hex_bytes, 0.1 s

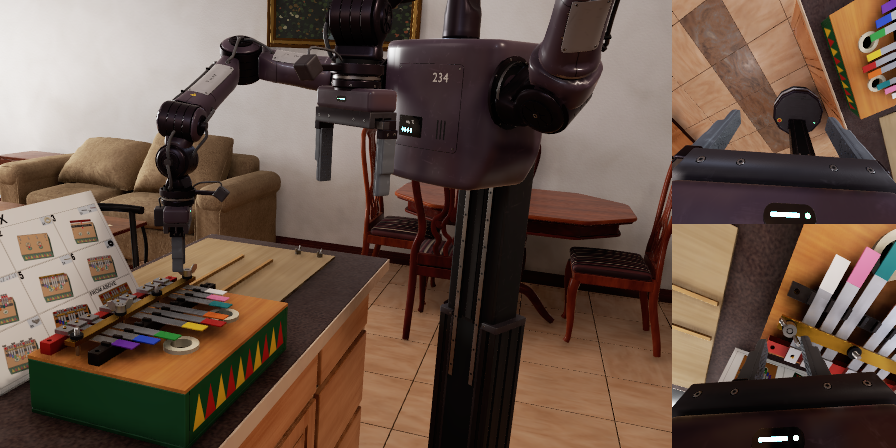R -300 387 1197, 1 100 0, 17 0 -99, 42. L 28 137 826, 0 100 0, -63 0 78, 110. Base. Camera 548, 1 24 97, 100 -5 0

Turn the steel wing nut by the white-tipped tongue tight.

85C83A8408008008009E9800800800800800800000800800800
